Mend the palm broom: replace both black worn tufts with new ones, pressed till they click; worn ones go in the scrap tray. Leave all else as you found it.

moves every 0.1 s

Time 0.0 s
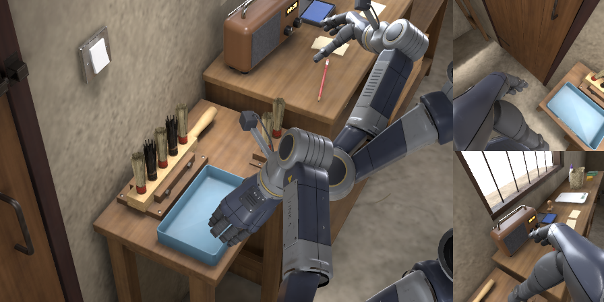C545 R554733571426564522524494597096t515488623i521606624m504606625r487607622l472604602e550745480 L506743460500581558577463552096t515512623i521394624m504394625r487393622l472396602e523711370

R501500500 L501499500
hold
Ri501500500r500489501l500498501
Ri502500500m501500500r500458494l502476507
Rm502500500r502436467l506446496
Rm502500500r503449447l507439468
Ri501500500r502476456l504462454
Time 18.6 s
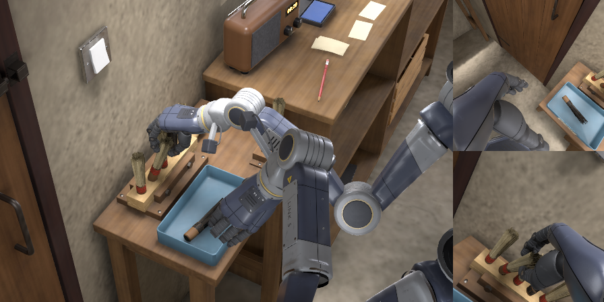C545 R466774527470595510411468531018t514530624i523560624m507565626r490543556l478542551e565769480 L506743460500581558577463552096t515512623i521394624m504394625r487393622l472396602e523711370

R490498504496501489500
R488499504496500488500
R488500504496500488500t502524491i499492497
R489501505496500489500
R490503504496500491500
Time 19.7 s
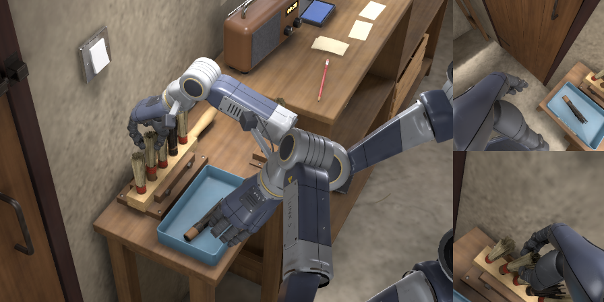C545 R458773530497600501406497534018t514530624i524560624m507565625r490543556l478542551e550749490 L506743459500581558577463552096t515512623i521394624m504394625r487393622l472396602e523711370

R502497499500500501500
R506494498501500504500
R511492497503500509500
R516495495505500513500e520527480
R519499493506500516500e528534479
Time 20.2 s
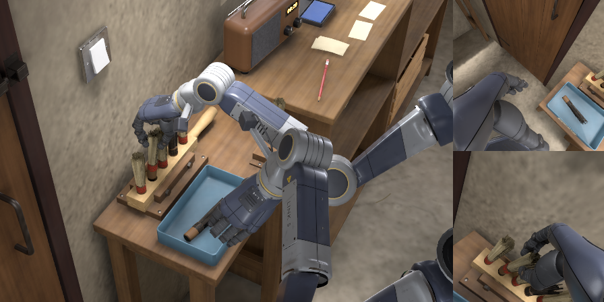C545 R461771529485599505407484533018t515530624i524560625m507565625r490543556l478542551e555757484 L506743460500581558577463552096t515512623i521394624m504394625r487393622l472396602e523711370

R520502493506500517500e533537483
R519502495505500517500
R515501497504500513500
R510501498503500508500
R505500499501500504500
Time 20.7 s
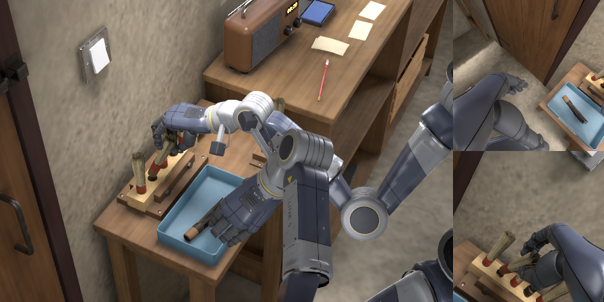C545 R468771526460591514415458531018t514530624i524560625m507565625r490543556l478542551e571773479 L506743460500581558577463552096t515512623i521394624m504394625r487393622l472396602e523711370

R502500499
hold
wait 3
R502499501
hold
hold
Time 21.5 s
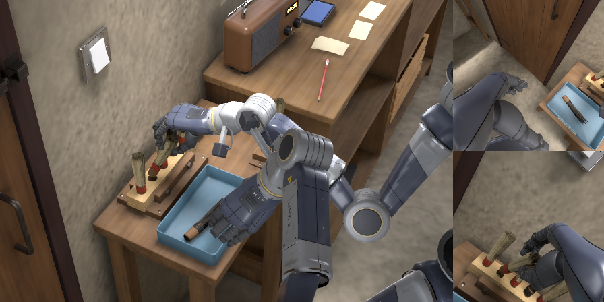C545 R469771526459590514415457531018t515530624i524560625m507565625r490543556l478542551e571774479 L506743460500581558577463552096t515512623i521394624m504394625r487393622l472396602e523711370

hold
R508504498502500506500
R512508497503499511500
R503507500500499503500
R491502505496500491500
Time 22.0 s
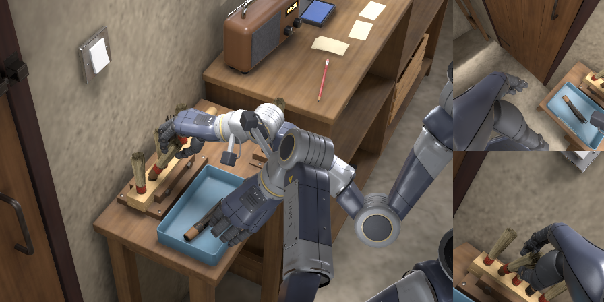C545 R470774526454588514417452530018t514530624i524560625m507565625r490543556l478542551e577778479 L506743460500581558577463552096t515512623i521394624m504394625r487393622l472396602e523711370

R487499505495500487500
R489498504496500488500
R491497503497500489500
R492497503496500490500
R491497504496500489500
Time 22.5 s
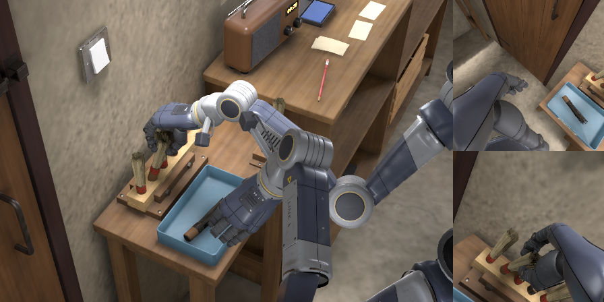C545 R464774528475597507409474533018t515530624i524560625m507565625r490543556l478542551e562766481 L506743460500581558577463552096t515512623i521394624m504394625r487393622l472396602e523711370

R489498505496500488500
R488499505496500488500
R488500505496500489500
R490501504497500491500
R493501503498500493500
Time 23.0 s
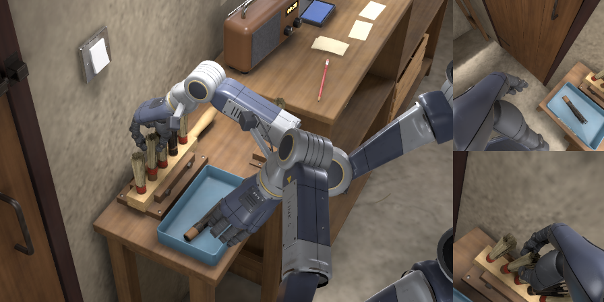C545 R458774530496600500406496533018t515530624i524560625m507565625r490543556l478542551e551752489 L506743460500581558577463552096t515512623i521394624m504394625r487393622l472396602e523711370

hold
hold
hold
hold
R501500500t504528489i498491497m498481491
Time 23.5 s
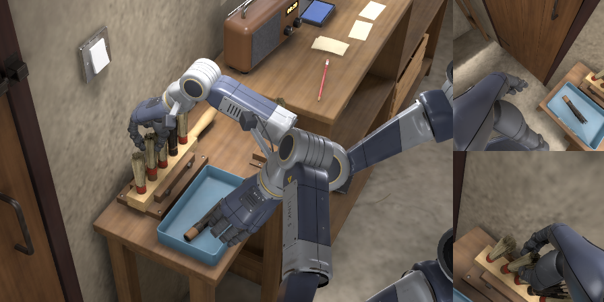C545 R458774530497600499406498534018t515530624i524560625m507565625r490543556l478542551e550750490 L506743460500581558577463552096t515512623i521394624m504394625r487393622l472396602e523711370

R501502500t504531487i498489496m498479490
R501504501t504532486
R502505501
R502505500t501531486
R501505500
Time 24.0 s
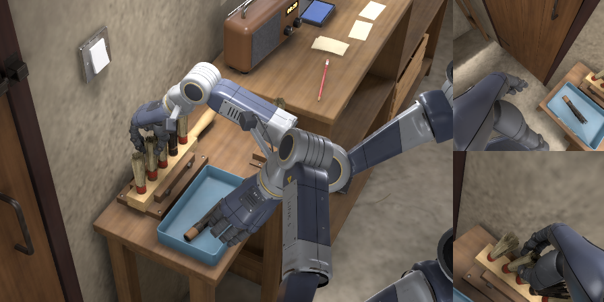C545 R458777530497600499406498534016t517531623i524560625m503564625r490543556l478542551e550751490 L506743460500581558577463552096t515512623i521394624m504394625r487393622l472396602e523711370

R501505500
R501505500
R502505500
R502507500t499530487i498488496e499499499
R502509501499500499500
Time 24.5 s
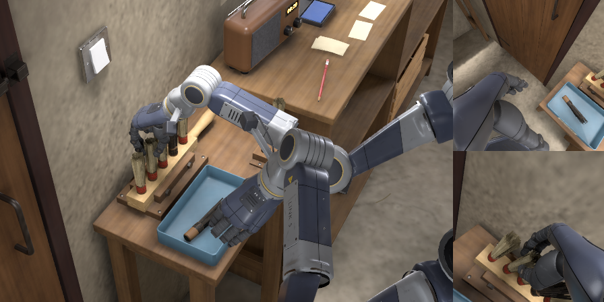C545 R458778530496600499406497534016t517531623i524560625m503564625r490543556l478542551e551751490 L506743459500581558577463552096t515512623i521394624m504394625r487393622l472396602e523711370

R502511500
R502513500
R502515500
R502515501
R501500501500500499500t503531486i497486494m503483492
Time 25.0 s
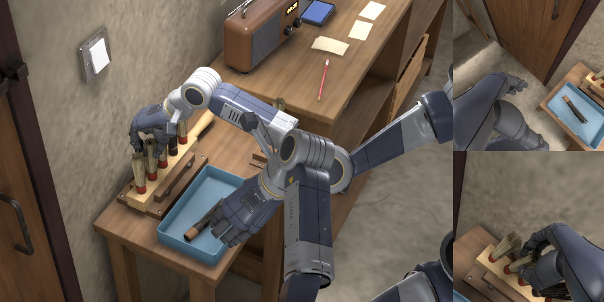C545 R458779530496600499406496534015t516531623i524560625m503564624r490543556l478542551e551751490 L506743459500581558577463552096t515512623i521394624m504394625r487393622l472396602e523711370

R502500501
hold
hold
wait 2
Rt500519493i498491497m499489496
R503501501500499499500t500503499i500498499m500498499
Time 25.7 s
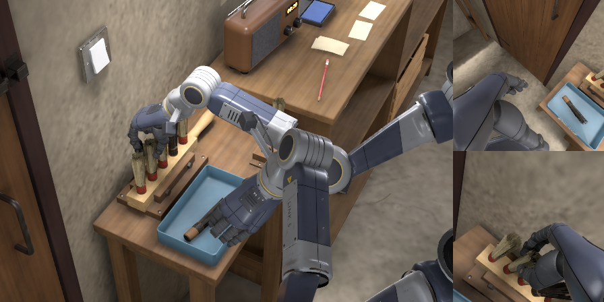C545 R458779530497600499406497534016t518531623i525560625m506565625r490543556l478542551e551751490 L506743459500581558577463552096t515512623i521394624m504394625r487393622l472396602e523711370

Rt500499500i500501500m500501500
Rt500497500i500502500m501502500
Rt500496500i499503500m500503500
Rt499494500i500506500m500504500r500499501l500499501
Rt498495501i499507500m500505500r501497503
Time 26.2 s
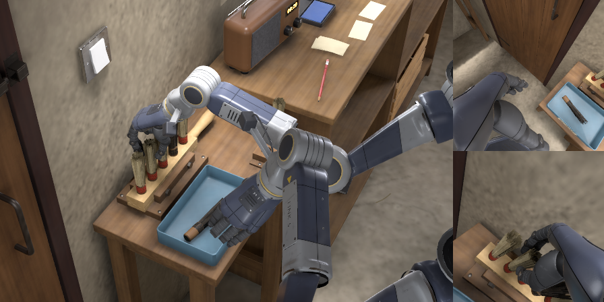C545 R458779530498600499406498533026t519527623i525566625m506569625r490542556l478542551e551751490 L506743460500581558577463552096t515512623i521394624m504394625r487393622l472396602e523711370

Rt497497501i499506500m500502500r500498506l501498505
R501497500t497493501i499508500m500505500l501499503
R501492500r500500503l501499505
R501486500r500500502l500499504
R502479501i500501500r500500502
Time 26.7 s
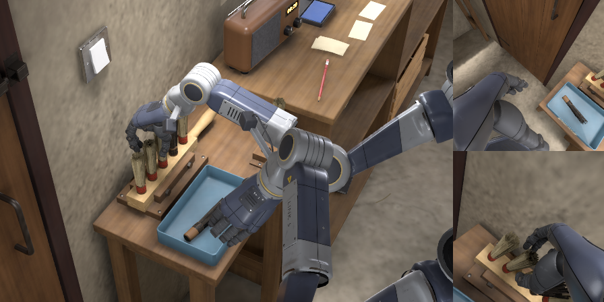C545 R458776530498600499406498533042t515518624i524576625m506576625r490540562l479539557e550750490 L506743460500581558577463552096t515512623i521394624m504394625r487393622l472396602e523711370

R506475506500501502500r500500502
R514477516502502505500r500500502l501500501
R521481525504503508500r500500502
R529486533505503511500r500500502
R530490535505503512500e512521498
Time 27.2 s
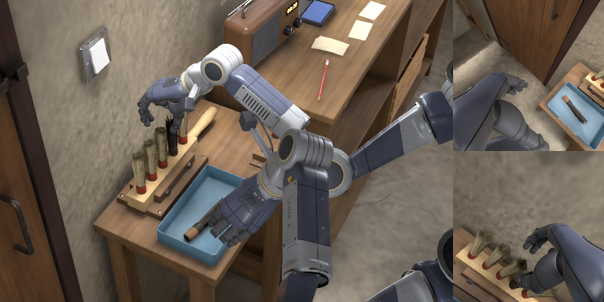C545 R466765540486599505408485536043t515518624i524576625m506576625r490540565l479539559e553754489 L506743459500581558577463552096t515512623i521394624m504394625r487393622l472396602e523711370

R523493528504503509500
R515496517503502505500
R507498508
hold
hold
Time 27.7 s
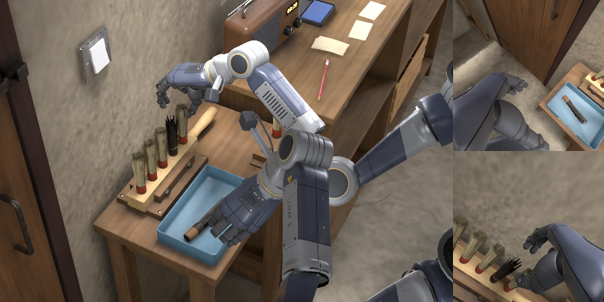C545 R473763549477597510411475538043t515518624i524576625m506576625r490540566l479539559e555759489 L506743460500581558577463552096t515512623i521394624m504394625r487393622l472396602e523711370

hold
hold
hold
R501500499
hold
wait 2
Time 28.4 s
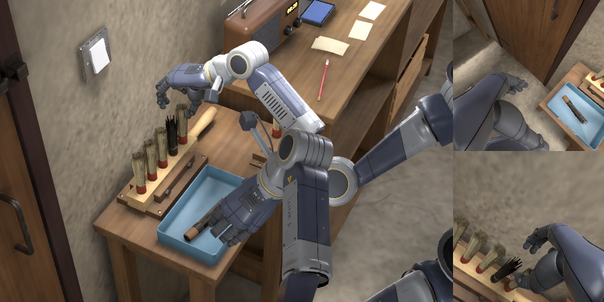C545 R473763549477597510411475538043t515518624i524576625m506576625r490540566l479539559e555759489 L506743460500581558577463552096t515512623i521394624m504394625r487393622l472396602e523711370

R499502501498500498500
R497505502497500494500
R494508503496500489500
R492511503494500486500
R493514504495500488500
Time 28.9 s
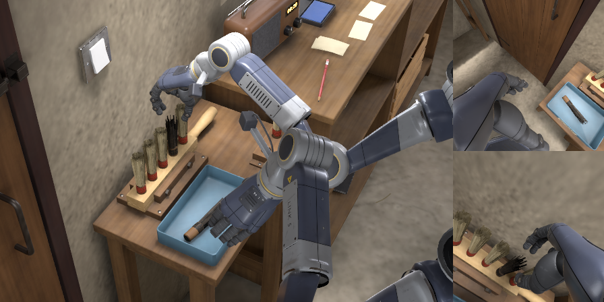C545 R470767549492600503408491539043t515518624i524576625m506576625r490540566l479539559e551752494 L506743460500581558577463552096t515512623i521394624m504394625r487393622l472396602e523711370

R495516503496500491500t500504500i500496500m500496500
R498519501t500512500i500488500m500489500
R500519500t500512500m500489500
R502516500500500500500t500511500i500489500m500489500
R502509500t500506498i499498499m500498499r500500499
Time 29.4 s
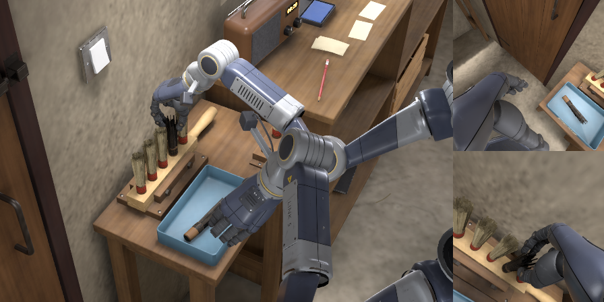C545 R469777550500600499408500539022t515528625i525565626m506566626r490540566l479539559e550752497 L506743460500581558577463552096t515512623i521394624m504394625r487393622l472396602e523711370

R502505500t502519493i498493497m500493496r500500497l500501498
Rt504531487i497487495m499487493l501500497
R501501500t504531487i498485495m499485494r500500497l501500497
Rt505531486i498483494m499483493r500500497l501500498
Rt505531486i497483494r500500497l500500498
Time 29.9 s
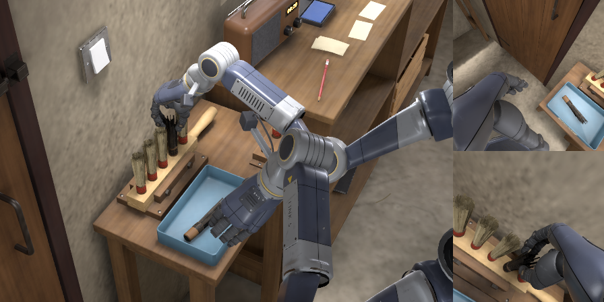C545 R469778550500600499408500539019t514531623i525564624m505565624r490540562l479539556e551753497 L506743460500581558577463552096t515512623i521394624m504394625r487393622l472396602e523711370

R501497500r500500497l500500498
R501494500r500500497l500500498
R501487501
R502479501r500501498l500501498
R506478498
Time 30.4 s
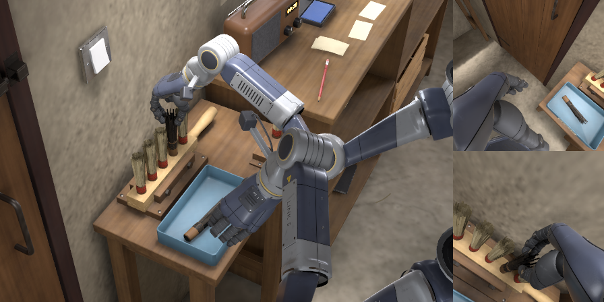C545 R469772550500600500408500539019t516531623i523565625m505565624r490540558l479540553e550751497 L506743460500581558577463552096t515512623i521394624m504394625r487393622l472396602e523711370

R511483494
R518487489499501500500i498482494r500501499l500501499e503502486
R525492484498501501500e507509480
R527497480495502503500
R525502478491503505500t502531487r499501499l500501499
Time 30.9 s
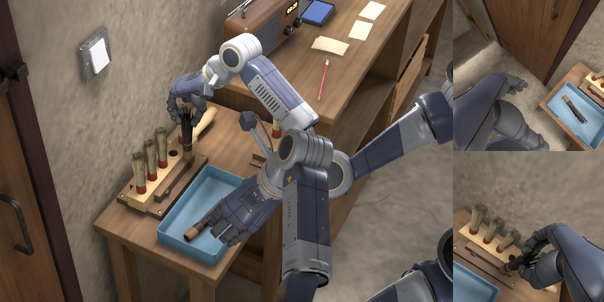C545 R480768542496600494409499542019t516531623i524565625m505565624r490541557l478541552e552754489 L506743460500581558577463552096t515512623i521394624m504394625r487393622l472396602e523711370

R521505477487504506500
R517508476486505507500
R516508476485505508500t502530487i498483494r500501499
R516508476485505508500
R516508476485505508500t502529488m501485494
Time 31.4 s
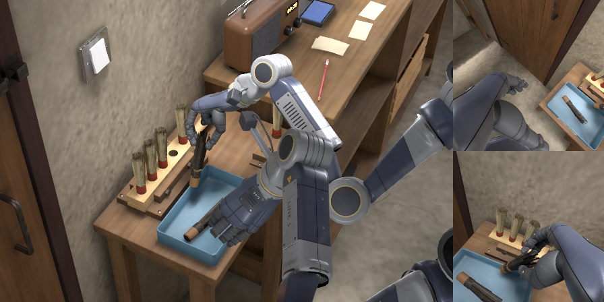C545 R488772528480593470414498551018t515531623i525564625m505565624r490542556l478542551e560762479 L506743460500581558577463552096t515512623i521394624m504394625r487393622l472396602e523711370

R516509475485505508500e519511478
R517509475485505508500i497485495m500485494r500501500
R516509476485505508500
R515508477486505508500t502528489
R515508479487505508500
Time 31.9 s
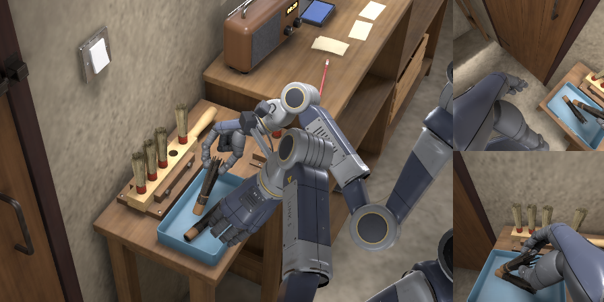C545 R495776513461577449420499559019t515531624i525564625m506565625r490543556l478542551e573769467 L506743460500581558577463552096t515512623i521394624m504394625r487393622l472396602e523711370

R512506484490504506500t502527489m500485494
R507504490494502503500i497486495
R504502495497501501500t503527489m500486494
R502500499
hold
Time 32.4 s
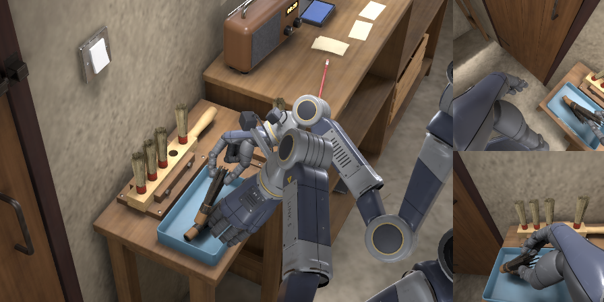C545 R498777509456571445422500562019t515531624i525564625m506565625r490543556l478542551e581772463 L506743460500581558577463552096t515512623i521394624m504394625r487393622l472396602e523711370

hold
R502503501499499501500
R502508502497499502500
R503515504495500504500
R504520504494500505500e510507502
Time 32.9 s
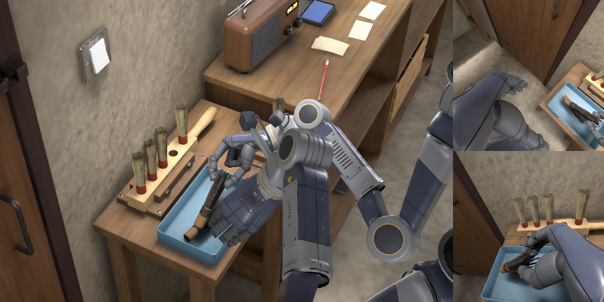C545 R498781510455567441421501562019t515531624i525564625m506565625r490543556l478542551e583774464 L506743459500581558577463552096t515512623i521394624m504394625r487393622l472396602e523711370

R505524504493500506500e511507502
R505525505492500506500
R505525506492500506500
R505523505493500505500t502521492i497489496m499489495
R504517504495501504500t501507498i499496499m500496499
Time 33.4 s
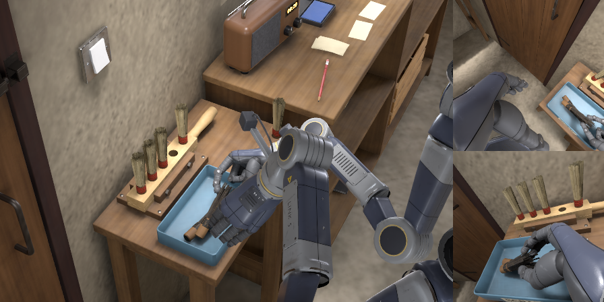C545 R500795512448552433421501562019t515530624i524564625m506565625r490543556l478542551e588778466 L506743460500581558577463552096t515512623i521394624m504394625r487393622l472396602e523711370

R503510503497501503500t500499500i500501500m500501500
R502504501t500498500i501502500m501502500
Rt500498500i500503500m500504500
R501500500t500497500i500504500m500504500
Rt500489500i499510500m500510500r500498504l500498504
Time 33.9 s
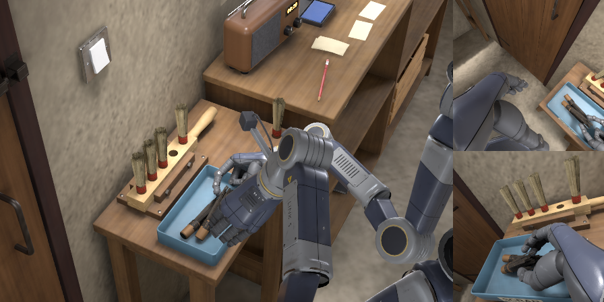C545 R500797513446550432422500562028t515526624i525569625m506570625r490543556l478542551e589779467 L506743460500581558577463552096t515512623i521394624m504394625r487393622l472396602e523711370

R502499501t500491500i499508500m500508500r500499503l500499503
R503494504502500499500m500504500r500498507l501498506
R505488508505500497500r500499504
R510478516508499495500r500500504l500500503
R514469523512499493500r500500502l500500502
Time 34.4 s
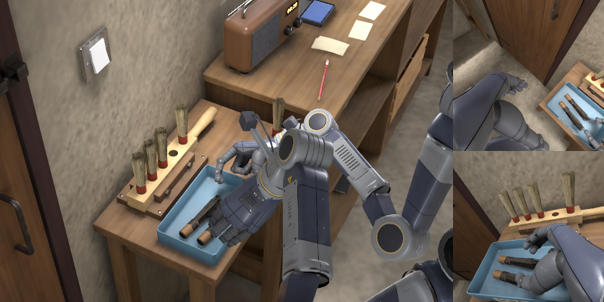C545 R504790518450559437421499561042t515518624i524576625m506576625r490541563l478540557e587779469 L506743459500581558577463552096t515512623i521394624m504394625r487393622l472396602e523711370

R516465527515500491500r500500502l500500502e476496517
R516463529515500491500e470491519
R516465530515500491500r500500502e469490523
R517470531516499490500r500499501e471489525
R519479533516499490500r500499501e476491526
